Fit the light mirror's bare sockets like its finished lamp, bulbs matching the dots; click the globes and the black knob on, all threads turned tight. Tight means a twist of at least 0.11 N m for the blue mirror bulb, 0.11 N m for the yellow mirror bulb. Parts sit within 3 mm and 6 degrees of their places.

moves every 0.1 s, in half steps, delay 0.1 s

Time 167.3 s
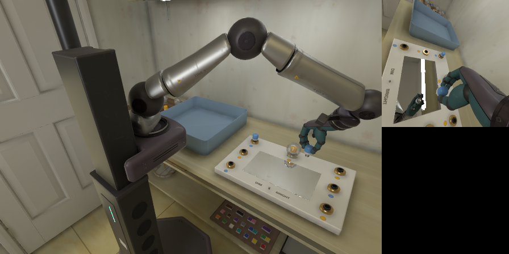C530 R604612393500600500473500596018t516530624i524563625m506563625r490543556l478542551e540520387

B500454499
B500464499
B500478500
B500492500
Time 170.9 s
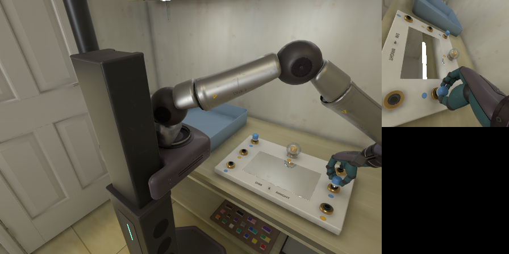C530 R621634379500600500474500596018t515530624i524563625m506563625r490543556l478542551e562532370

R497500501500530500500
R497500501500552500500
R497500501500584500500e472442496
R497500501500612500500
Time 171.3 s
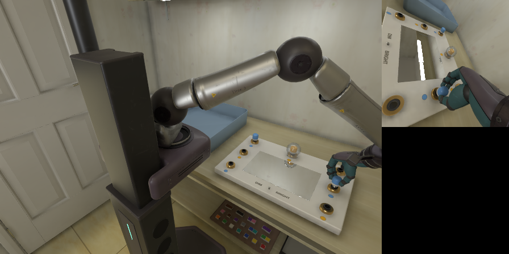C530 R621634379500600500487500599018t515530624i524563625m506563625r490543556l478542551e561529369

R497500501500632500500
R499500502500640500500
R500500500501644498500e453428506
R500500500501640498500
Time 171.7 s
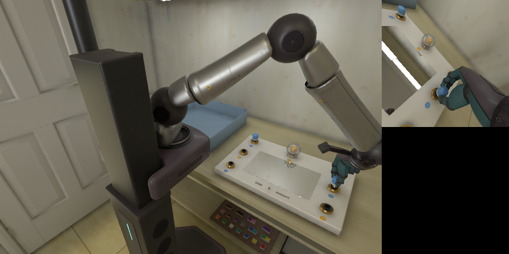C530 R621634379500600500550500587018t515529624i523562625m506562625r490543556l478542551e554517369

R496500498500618500500t501522493i499493498m500493497
R496500498499590502500e478474495
R494502499500568504500
R496502500501558503500
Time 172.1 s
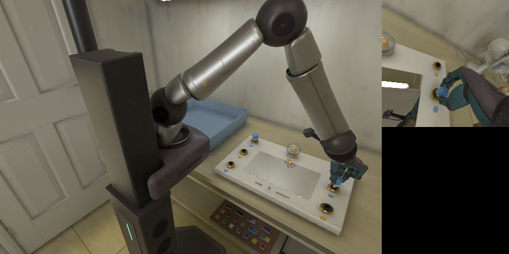C530 R622634379501600500593499536018t514528624i524561625m507561625r490543556l478542551e549509368

R496502500499554502500
R497502501497564501500t504521493m499490495
R498502499498580499500
R498500499498596499500
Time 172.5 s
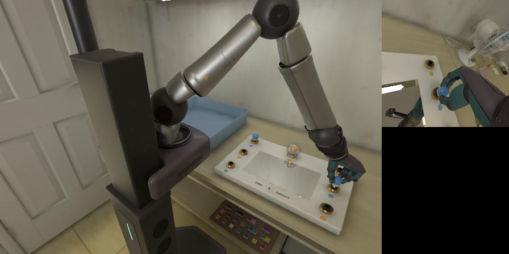C530 R621634379499600501600501499018t514530624i524563625m506563625r490543556l478542551e550507391

R498500499498612499500
R499500502498626499500e485556677
R499500502498636499500e492552619
R500500500496642498500e510544549
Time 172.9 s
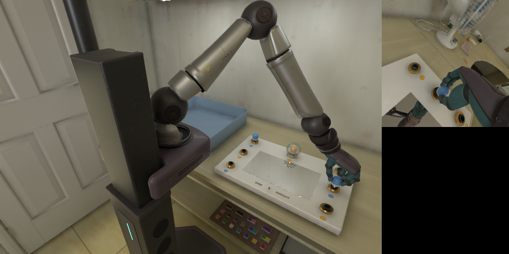C530 R621634379499600501586502449018t515530624i524563625m506563625r490543556l478542551e549512414

R500500500496646500500t503519494i498490497e534540489
R500500500496646500500e552544442
R500500500497646501500e566554409
R498500499498644499500e571568388
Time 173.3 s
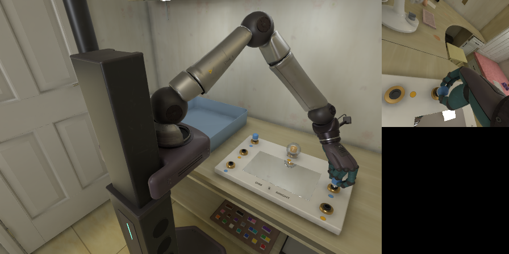C530 R621634379500600501525501403018t515530624i524563625m506563625r490543556l478542551e552518417

R498500499500644500500e571584372
R498500499500644500500e565600365
R498500499500646500500e556612362
R499500497502646501500e543620364
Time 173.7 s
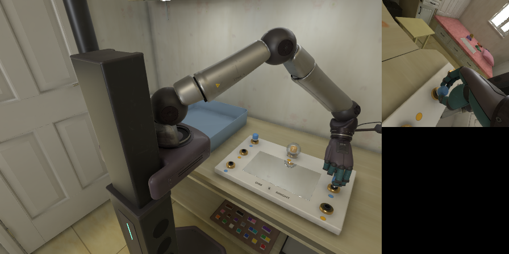C530 R621635379501600500441500419018t516530624i524563625m506563624r490543556l478542551e565533393

R499500497502646501500e527620369
R497500496502646501500e513614373
R497500496502646501500e497598373
R497502494502648501500t500519493i498489496m500491497e480576366
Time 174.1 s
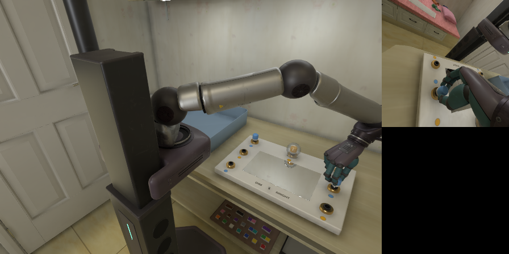C530 R621635379501600500401500485018t517530624i524564625m506562624r490543556l478542551e568551373

R497502494502648501500e464548359
R496500495502642501500e451538349
R497498496500608500500t501521493i499492497m499493497
R499498497
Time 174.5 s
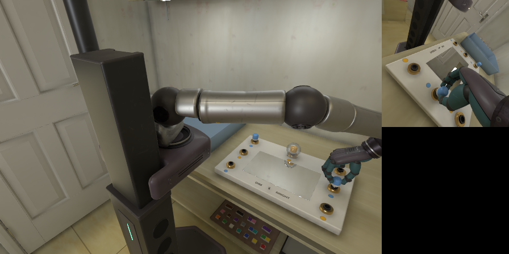C530 R621635379500600500419500559018t515528624i523561624m506561624r490543556l478542551e562557352

R500498500500530500500
hold
Rt504522493i498493498
hold
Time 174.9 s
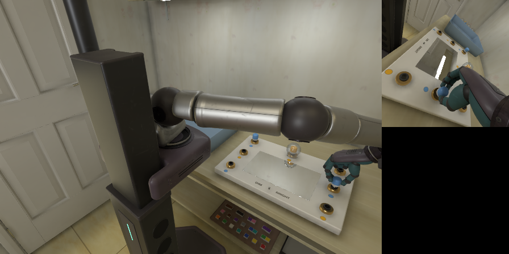C530 R621635379499600500432500573018t514529624i524561624m505562625r490543556l478542551e560557348

Rt503518495i499494498m500494498
Rt501507498i500497499m500498499
R498498499501498498500t499499500i501500500m500501500
R498498499501488498500t499497500i500503500m500503500
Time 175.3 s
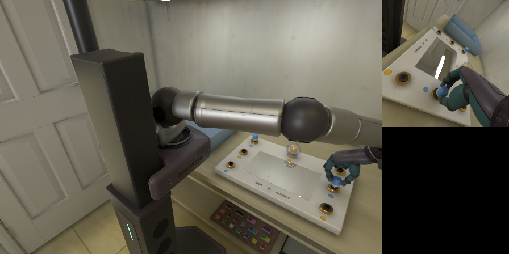C530 R621635379500600500432499573020t515527624i524562625m505562625r490543556l478542551e560557348

R499498497498474499500t500496500i500505500m500505500
R499500497498440499500
R499500497498406499500m500504500r500499501l500499501
R498500499500380500500i500502500m500503500r500497503
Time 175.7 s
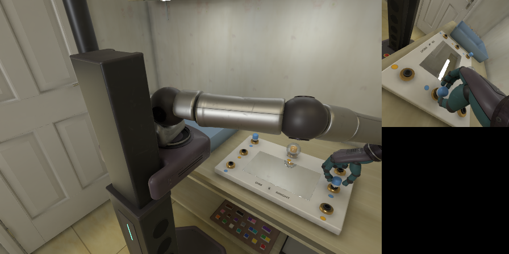C530 R621635379500600500419500559028t514524624i524567625m505567625r490543556l478542551e562558351

R497498501500368500500i500502500m501502500r500498506l501498505
R497496501497362501500m501502500r500499504l501499504
R498496499497360501500i500502500r500500503
R498496499497358501500r500500502l501499503
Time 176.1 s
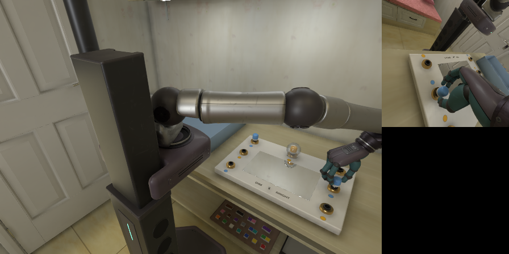C530 R621635379501600500402501482031t514523624i524569625m506570625r490540562l479540555e567556366

R498496499497358501500i500501501r500500502
R498496499497358501500r500500502l500499502
R498496499499358502500r500500502l500500502
R498498499499360502500r500500502
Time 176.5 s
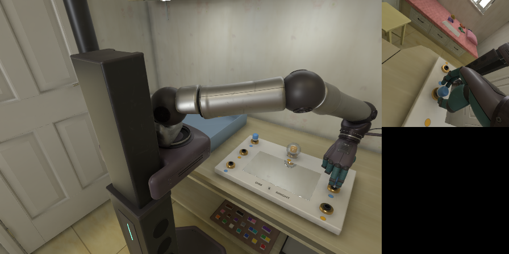C530 R621635379501600500435500424032t514523624i524570626m506570625r490540564l479539558e566548366

R497498501500360500500e465426456
R495498502500360500500
R495498502500358500500
R494498503500358500500
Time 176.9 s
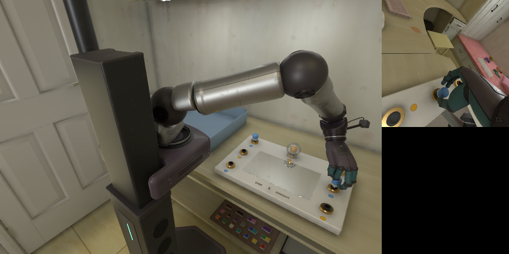C530 R622635379500600500507500400032t514523624i524570626m506570625r490540566l479539559e561536360

R494498503498360499500e439446428
R494498503498360499500
R494498503500360500500
R495498502500360500500e432472424
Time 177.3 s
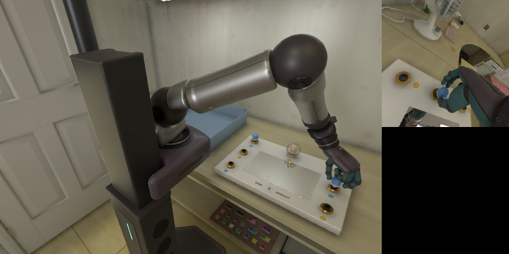C530 R622635379500600500581500442032t514523624i524570626m506570625r490540566l479539559e549525347

R495498502500362500500
R496496500501386498500
R496496498501414498500e475476488
R499496497503438499500
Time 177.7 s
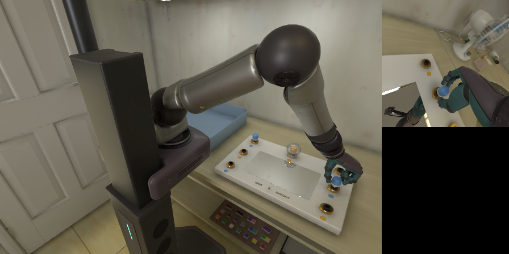C530 R621635379499600499600501499032t514523624i524570626m506570625r490540566l479539559e543522340

R500500500503448499500e510456560
R504498502502454496500e528442614
R507492499501454494500e533448626
R504488500500434496500e536470609
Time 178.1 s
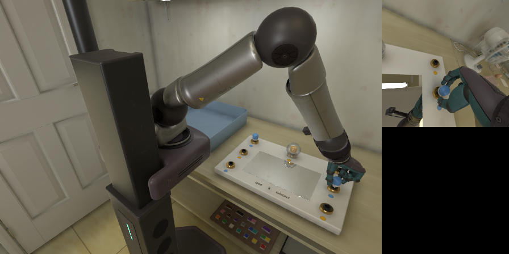C530 R621635379500600500595500532032t514523624i524570626m506570625r490540566l479539559e545513353

R500492500500406500500e535502565
R494496499499382502500e538532530
R490500497498368504500
R490502497498362504500
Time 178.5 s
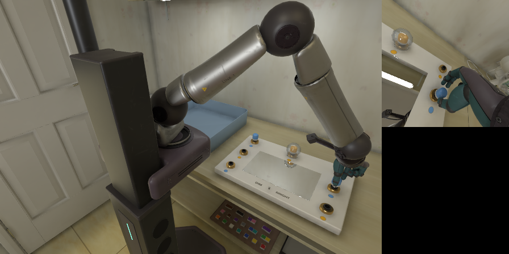C530 R622634379502600500562499578033t515523624i524570626m506570625r490540566l479539559e551515361

R490500497498360504500
R492500498499358502500
R493500496499360502500
R495500497501360503500
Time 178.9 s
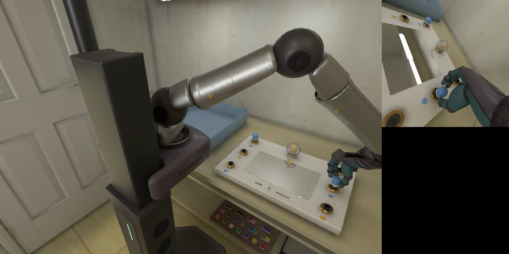C530 R621634379501600500489501599033t515523624i524570626m506570625r490540566l479539559e559529363

R496500498501360503500
R496498500499360502500
R497498501499360502500e538584580
R496498503499380502500
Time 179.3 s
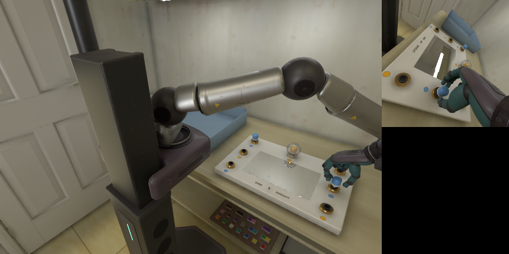C530 R621635378501600500423501564033t515523624i524570626m506570625r490540566l479539559e566544371

R498498504501410503500
R498498504501434503500
R497498501502448501500e505514521
R495500502500452500500e501510489
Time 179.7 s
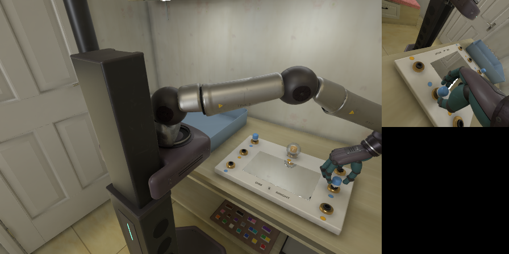C530 R621634379500600500404500527033t515523624i524570626m506570625r490540566l479539559e568548378

R496500503500454500500e498520458
R497498501500462500500e495524447
R501496498
R501496498499488497500
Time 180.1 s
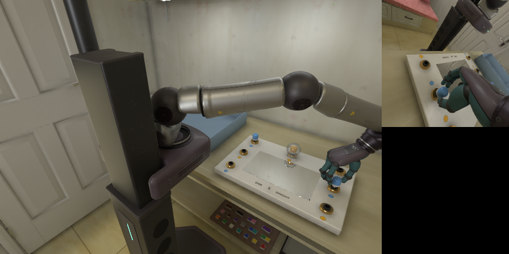C530 R621635379499600501400499504033t515523624i524570626m506570625r490540566l479539559e568551374

hold
hold
hold
hold
Rt500510500i500494499m500491500
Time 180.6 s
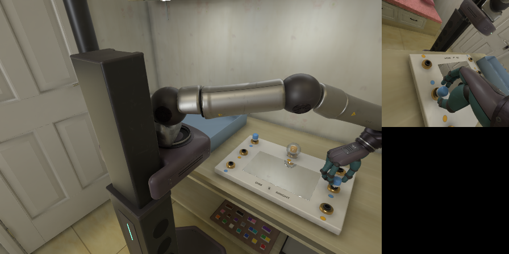C530 R621635379500600500400500500033t515523624i524570626m506570625r490540566l479539559e568551372

R496498498500502500500i500494499
Rt500504500i500495500m500496500
R496498498500504500500t500498499i500496500
R496500500500504500500t501499500
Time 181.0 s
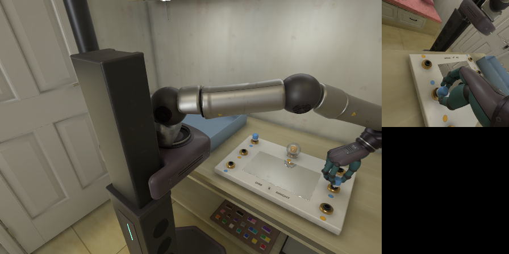C530 R621635379500600500400500501022t514528625i524564625m506564625r490540566l479539559e568551372

R496500500500508500500t501511498i499497499m500495499
R497498501500526500500t502520495i498494498m499492497r500500497l500500498
R497498501500550500500t502518495l501500497
R496498500500584500500t502519494i499493498m500492497r500500497
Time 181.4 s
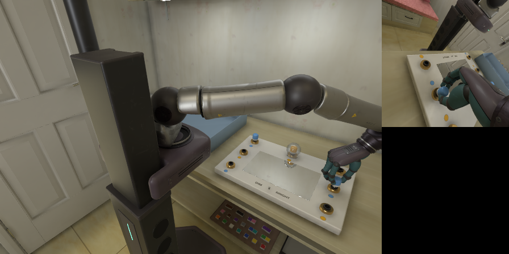C530 R621635379500600500400500509019t515529624i523562625m506563625r491540564l479539558e568552371

R496498500500614500500t502521493i499492497m500491496r500500497l501501497
R497498501502634501500t503524492i499491497m500489496e460470398
R496498503502644501500t503526490i498490496m499488495r499500497l500500498
R496498503502646501500t504526490r499500497l500500498
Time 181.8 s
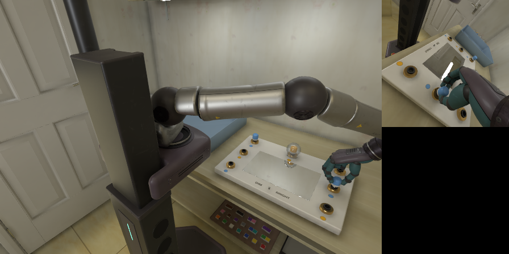C530 R621635379501600499423501564018t514530624i524562625m506563625r491540561l480540555e565550361

R498498504503648499500l500500498
R498498504503650499500m500488495r500501498l500501498
R498498504503650499500
R498498504503648499500t502522492i499491497m500490496r500501499l500501499
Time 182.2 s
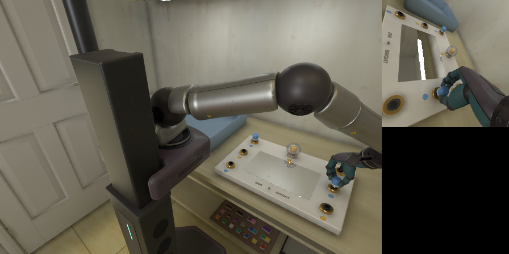C530 R621635379500600499503501600017t515530624i523562624m505562625r490541557l479540552e551534342

R499498502503648499500t502524491i499490497m500489495r500501499l500501499
R499498502503648499500t502526490
R499498502501648498500r500501499l500501499
R499498502500646500500i498491497r500501499
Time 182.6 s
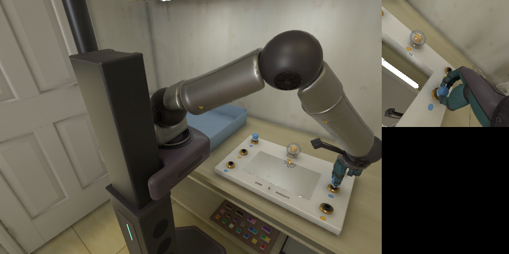C530 R621635379500600500568500574017t514529624i524561624m506562624r490542557l478541551e544524341

R499498502498644499500
R500498500498634499500e532434666
R500498500498622499500
R501498498498610499500
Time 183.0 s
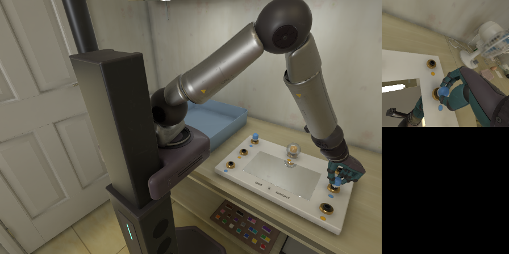C530 R621635379499600501600501506017t513530624i524561624m506563625r490542556l478542551e546511358

R501496498496600498500e520486678
R503496499496594498500e516502621
R501496498498590499500
R502496496498602499500
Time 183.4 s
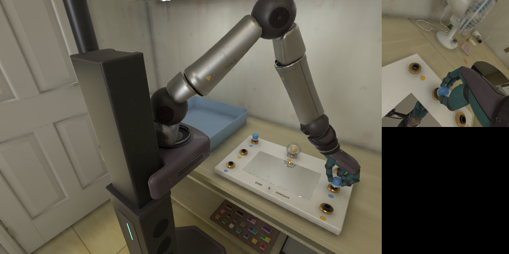C530 R621635379500600501588500452017t513530624i524562624m506563624r490542556l478542551e550508384

R502498496500620500500
R499498497499634502500
R498498499501642503500
R496498498501644503500
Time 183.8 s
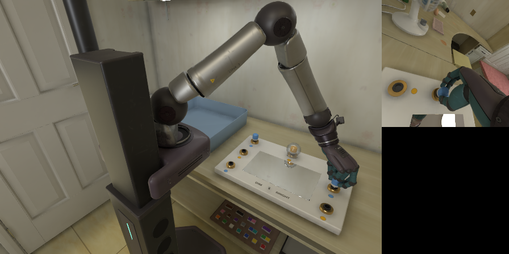C530 R622635379501600500540499408017t513529624i524561624m506562624r490542556l478542551e554512390

R496498498501646503500
R496498500502646501500
R497498501502646501500t505527490r499501500e550610464
R497498501502646501500e545618440
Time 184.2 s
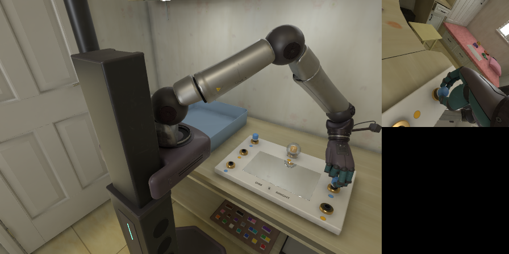C530 R621635379501600500462500408017t514529624i524561624m506562624r490542556l478542551e561525391

R497498501502646501500e536622422
R497498501502646501500e526620412
R496498498502648501500e512608404
R496498498502648501500e499594394
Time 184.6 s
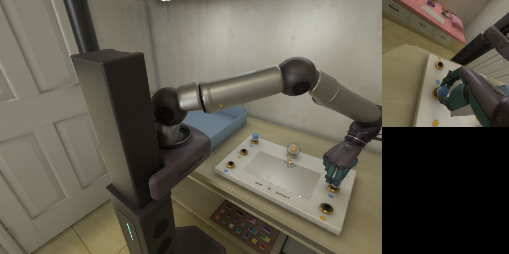C530 R621635379501600500404501473017t515530624i524562625m506562624r490543556l478542551e568547377

R495500497502648501500e485572382
R496500498502648501500e467552365
R496500500502644501500e451540352
R497498501502612501500
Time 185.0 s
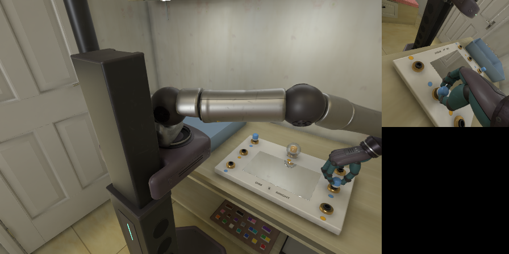C530 R621636379500600500409501542017t515530624i524562624m506562624r490543556l478542551e566555363

R497496501502568501500e465516423
hold
hold
hold
